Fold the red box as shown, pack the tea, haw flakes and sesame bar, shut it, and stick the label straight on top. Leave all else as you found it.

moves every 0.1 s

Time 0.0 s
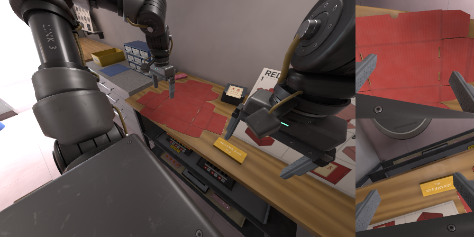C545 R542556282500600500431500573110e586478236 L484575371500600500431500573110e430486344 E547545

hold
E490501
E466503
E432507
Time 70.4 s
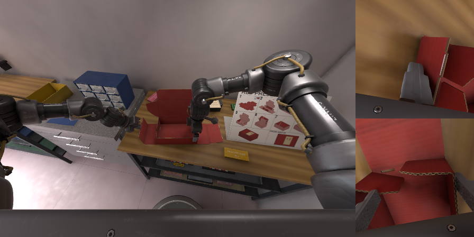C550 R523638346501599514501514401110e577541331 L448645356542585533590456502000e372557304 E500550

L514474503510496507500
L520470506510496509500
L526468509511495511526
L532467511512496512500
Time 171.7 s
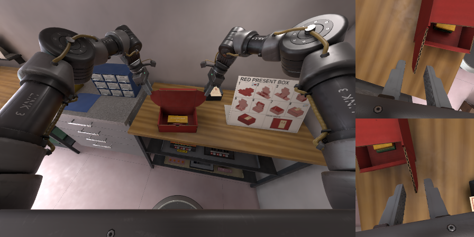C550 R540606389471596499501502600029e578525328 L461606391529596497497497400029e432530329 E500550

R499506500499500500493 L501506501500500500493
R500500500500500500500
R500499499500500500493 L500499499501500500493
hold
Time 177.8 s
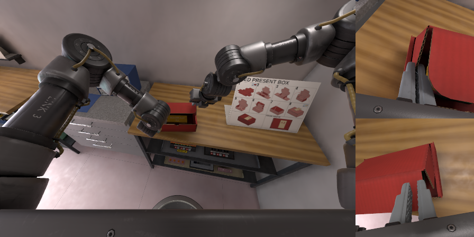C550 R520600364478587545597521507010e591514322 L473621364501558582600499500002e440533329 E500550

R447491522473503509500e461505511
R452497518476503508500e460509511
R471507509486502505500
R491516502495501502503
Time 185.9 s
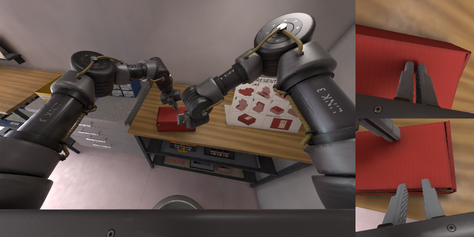C550 R510622354487579560598502519023e562523328 L499630382531595507595469502006e439542330 E500550

R532494527505484482505e528497499 L500478446e459485498
R531496530505484482500e537509501 L499495452
R533499533505484482505e538513501 L500515474
R535503537505484482500e536516500 L501528492
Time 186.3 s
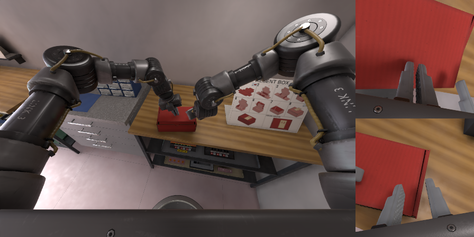C549 R523619366493577563589476539033e576524329 L499624366531595508595469502006e428540330 E500550

R535503538506484482506e534516499 L500524499500500500503
R533503536506483481500e533519498 L491503502501500501500
R532501535505483481505e532516496 L481480504502500503512
R532502535505484481500e530517495 L469470507503499506500
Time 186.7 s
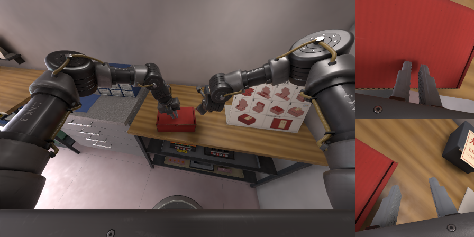C550 R538621382498573568566449556044e589531327 L496628365529595509596470501018e425540329 E500550

R533501536505484482506e528514494 L461473508504499509509
R534502535505483482500e528514493 L454479510505499512500
R534501535505483482505e527515493 L450481511506499512509
R533502534506483481500e525519493 L448483512506499512500
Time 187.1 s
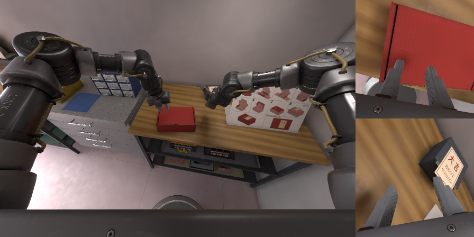C550 R550621395500569572541434563055e599536325 L481620368517597515598482501034e419530327 E500550

R533502534506484481505e521518493 L451484510505499511500
R533502534506484482500e519517493 L467490507503499508500
R531501532505484483500e515513494
R521502521503489489500
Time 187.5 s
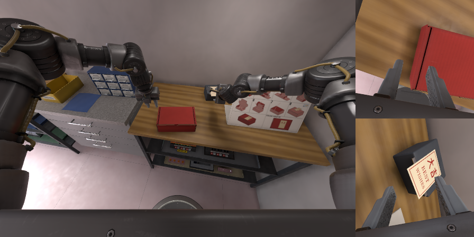C550 R565622410500563578505422563060e607543322 L465614372505598521600495502036e415525325 E500550

R508500508 L501500500500500500500
R500500500501499499500
hold
hold
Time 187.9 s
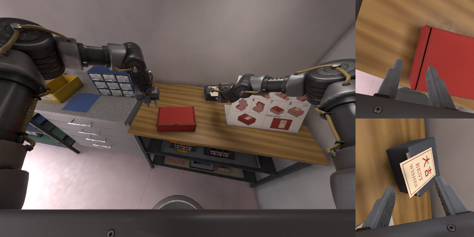C550 R567622412499561579499421561060e608544322 L465614372505598521600495502036e415524325 E500550

R498510512
R498519524499500501496
R497522529
R497516524500500500493
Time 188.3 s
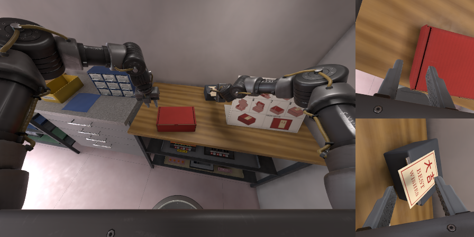C550 R566627418499562579499421562059e601549325 L465614372505598521600495502036e414524325 E500550

R498507514501500500493
R500498505501500500493
R501496500500500500493
R501498500500500500493
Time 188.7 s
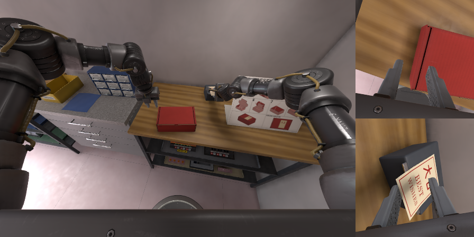C550 R565629423499562579499421562042e599551326 L465614372505598521600495502036e415524325 E500550

R501500501500500500494
R501500501500500500493
R501500502500500500493
R501501502501500500493
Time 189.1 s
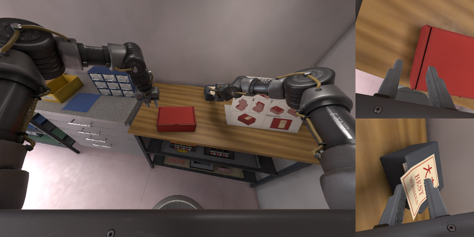C550 R566629423498562578499422562029e599551326 L465614372505598521600495502036e415525325 E500550

R501501503501501500493
R500502502500500500493
R499500500500500500493
R500499499500500500493
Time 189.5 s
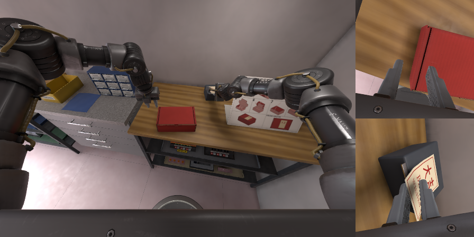C550 R566629423499562579499421562015e599551325 L465614372505598521600495502036e415524325 E500550

R500499499500500500494
R500500500500500500496
R500500500500500500497
R500500500500500500497
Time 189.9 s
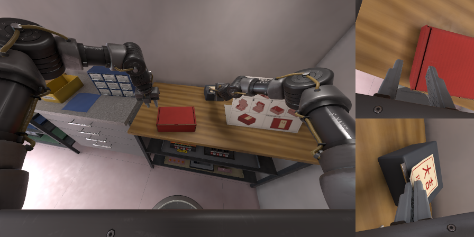C550 R566629423499562579499421562001e598551325 L465614372505598521600495502036e414524325 E500550

hold
hold
R500496499
R500491501
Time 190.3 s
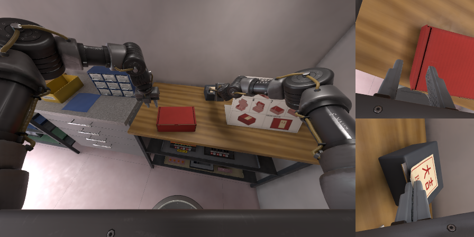C550 R566629423499562579499421562000e599551326 L465614372505598521600495502036e415525325 E500550

R500486503
R500483504
R500480506
R500478508
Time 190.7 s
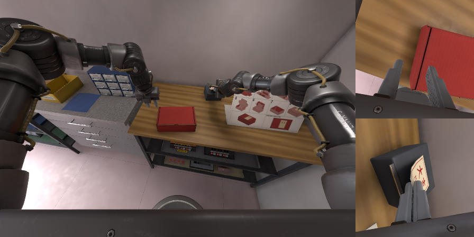C550 R566623425499562579499421562000e599547326 L465614372505598521600495502036e415525325 E500550

R499475511
R500473512
R499471509
R500471505
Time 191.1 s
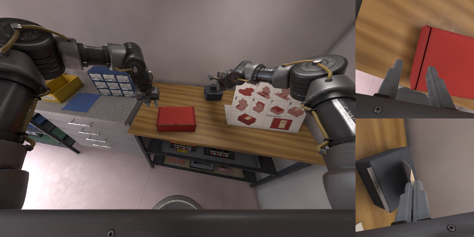C550 R566612429499562579499421562000e597542326 L465614372505598521600495502036e415524325 E500550

R499480501
hold
hold
hold
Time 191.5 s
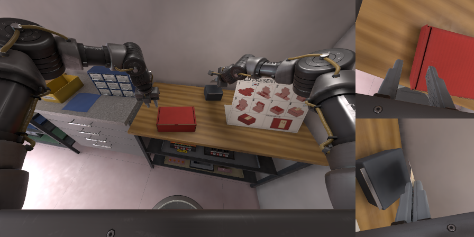C550 R565607429499562579499421562000e597539326 L465614372505598521600495502036e415525325 E500550

R484501486 L502501504
R468502471 L503501508
R457501462 L504502510
R458502462 L503501510
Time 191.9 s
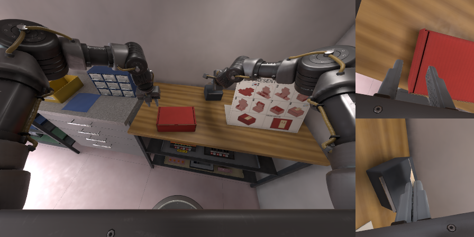C550 R555608420499562579499421562000e597537326 L466615374505598520600495502036e417525326 E500550

R457503462 L503501510
R458503462 L503501510
R458503462 L503502509
R458502462 L503501507501501500500
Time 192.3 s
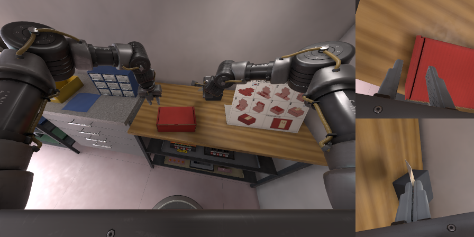C550 R539609405499561579499421561000e591535327 L467615378505598520600495502036e420526326 E500550

R457503462 L502501507
R457503463 L502501507
R457503462 L502501506
R458503462e450499506 L502501505
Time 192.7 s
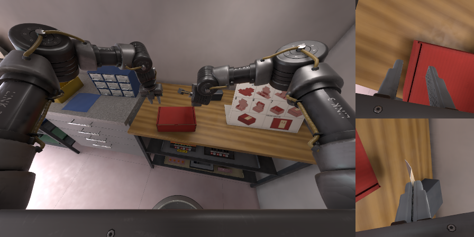C550 R524610392498562579499421562000e578536330 L468616381505598521600495501036e422527327 E500550

R458503462e444492502 L502501505
R457502463e434483497 L501501504
R457503462e428476490 L501501504
R460503464e430478485 L501500504
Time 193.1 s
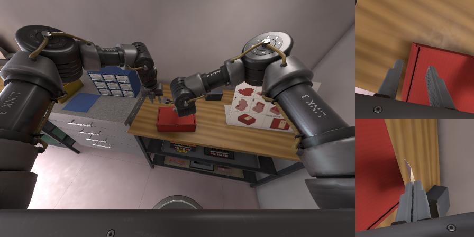C550 R505611374498562579499421562000e553530329 L469617383505598521600495501036e424528327 E500550

R475507476 L501500503
R491511491500501500500 L502499503
R502515500 L502500503
R502516500 L503501503
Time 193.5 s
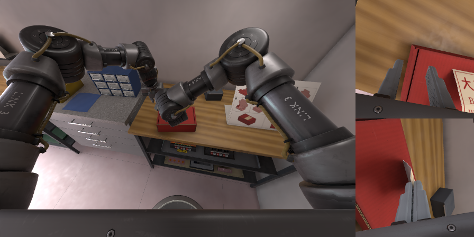C550 R499615369499561579500421561000e541530326 L469616384505598521600495501036e425528328 E500550

R500515496
R499515491 L503500499
R499516489 L521505498
R500517491 L543511499
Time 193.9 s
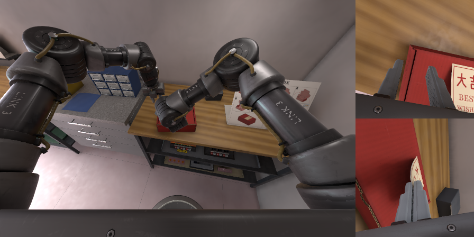C550 R499621366499561579499421561000e540535327 L472617385505598521600494501036e428529328 E500550

R501517493 L557516498
R502516496 L557518497
R501515497 L551521495
R499513497 L542523494
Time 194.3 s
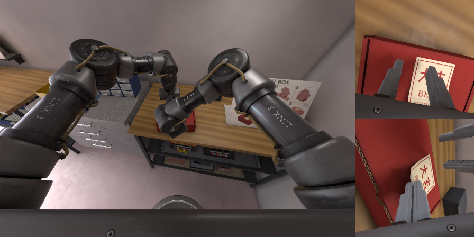C550 R498627364499562579500421562000e537540326 L491623384505598521600495501036e447536329 E500550

R499508498 L530525495
L520523496
L510516498
hold
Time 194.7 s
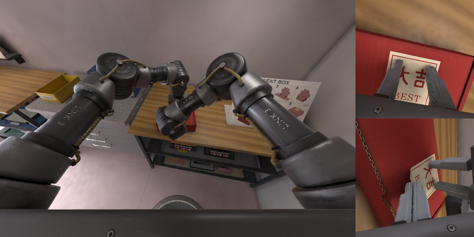C550 R499630363499561579500421561000e536542327 L502632382504598521600495501036e457543328 E500550

hold
R500499501500500500512
hold
hold
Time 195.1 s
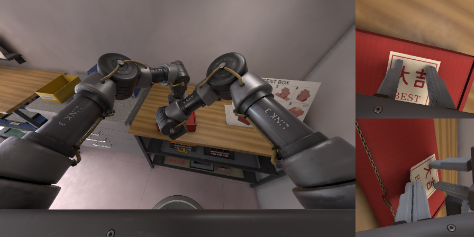C550 R499630364499561579499421561006e537542327 L503632382504598521600496501036e458543328 E500550

hold
R500500498
R502495495
R505489491500500500504
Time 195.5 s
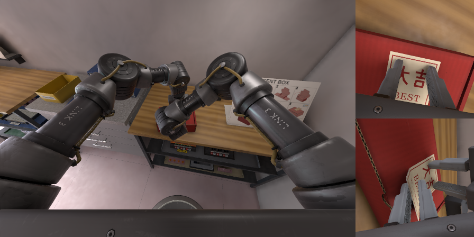C550 R499629363499561579499421561012e537542327 L503632382504598521600496501036e458543328 E500550

R512486488e495477496
R521485486499500500507e496470495 L502503500
R532482488498500500500e502460494 L502499498
R542481490497501500506e519464499 L502495494
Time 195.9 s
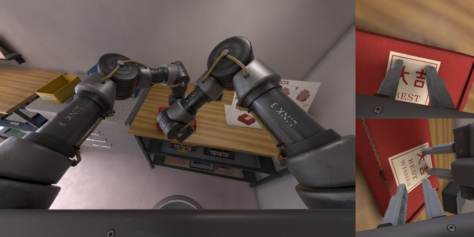C550 R506623357499562578499422562023e536531325 L503632382504598521600495501036e458543328 E500550

R549482494496501500500e536469503 L501494483
R551485495496500500507 L500496473
R552489499496500499500 L500505476
R552493501496500499507 L500509486
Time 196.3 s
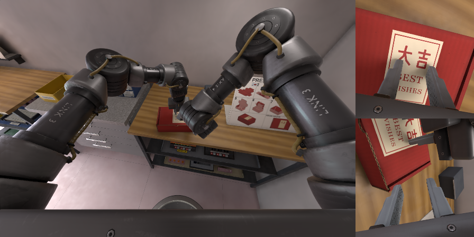C550 R526617356499566575499425566036e553521327 L503632374505598522600495501036e452541329 E500550

R552496504495500500500 L500503494
R553497504495500500507e591506496 L500494493
R553497504496500500500e596513488 L501494482
R550497503497500500500e594520480 L500497473e491491501
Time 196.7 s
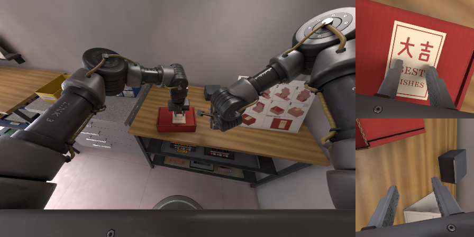C550 R547615357499571571499429571050e587522325 L503631369505598521600495501036e449540329 E500550

R533498502498500500500e562516483 L499505476e494498501
Re526509492 L499509487
L499503495
L498492500
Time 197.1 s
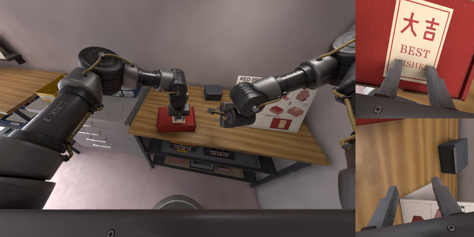C550 R555615358499572569499430572050e603526321 L503633363505598522600495501036e447540330 E500550

L499491501
R501499499
L501499499
hold
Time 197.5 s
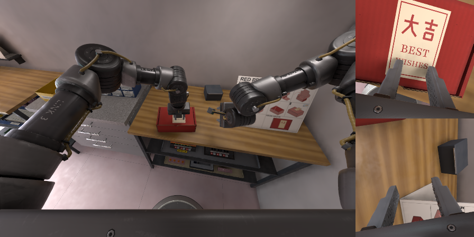C550 R555615358499572570499430572050e603526321 L503631363505598521600495501036e447538329 E500550

hold
hold
R500500500 L494483500500500500505
L486468500500500500510
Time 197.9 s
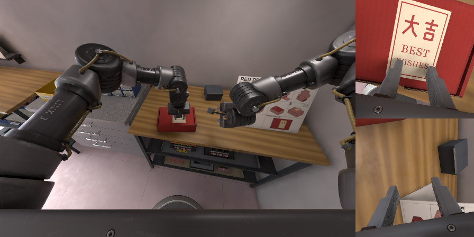C550 R555615358499572569499431572050e603526321 L503629363505598521600495501036e447537329 E500550

L474463501
L464472501500500500514
L455479502
L450483502499500500505
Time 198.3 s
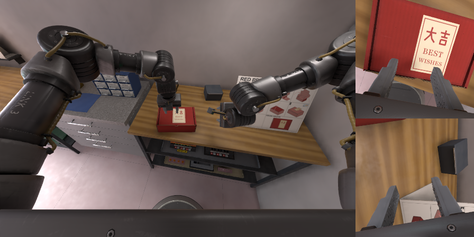C550 R555615358499572570499430572050e603526321 L489616363505597522600494501051e433528328 E500550

L448485502
L448484502500500500504e454484489
L448485502e456486487
L451485502
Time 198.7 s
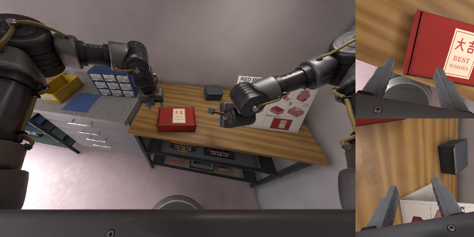C550 R555615358499572569499431572050e604526321 L471611364505598521600494501060e413522324 E500550

L469491501
L488497501
hold
hold
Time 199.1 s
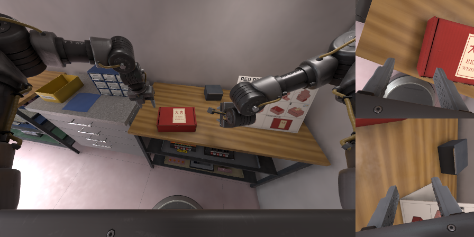C550 R555614358499572570499430572050e604525321 L461608364506598521600494501060e407521322 E500550

hold
hold
hold
L499500500
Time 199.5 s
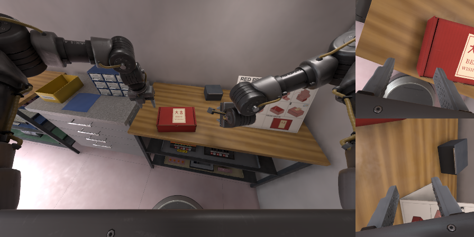C550 R555614358499572570499430572050e604525321 L461608364505598521600494501060e407521322 E500550

hold
hold
hold
hold
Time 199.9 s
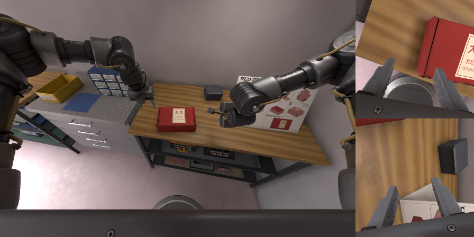C550 R555615358499572569499430572050e603525321 L460608364505598521600494501060e406521321 E500550

hold
hold
hold
hold
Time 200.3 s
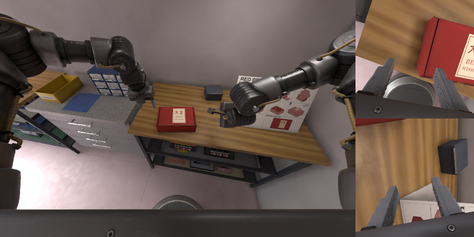C550 R555615358499572569499430572050e603525321 L460608364505598521600494501060e406521321 E500550

hold
hold
hold
hold
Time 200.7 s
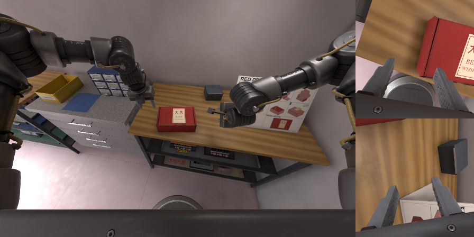C550 R555615358499572569499430572050e603525321 L460608364505598521600494501060e406521321 E500550

done
